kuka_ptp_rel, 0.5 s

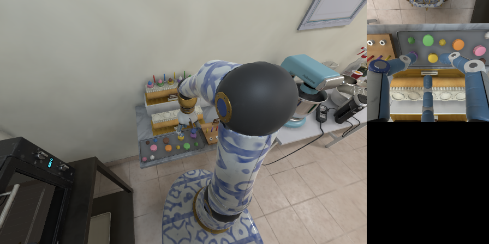R joints -11 5 -8 125 0 51 -58, 393 16 165, -1 -1 -100, 50 87 -1, 46, tips 0 -31 147, 27 15 146, -27 15 146. Torso joints 525. Base. Head -14 51. Camera 14 132 723, 61 -16 -78, -25 -97 0

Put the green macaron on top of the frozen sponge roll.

PTP_REL {A1 1.18, A2 10.86, A3 1.41, A4 6.82, A5 2.82, A6 -17.94, A7 -2.10}
GRIP(45.7)
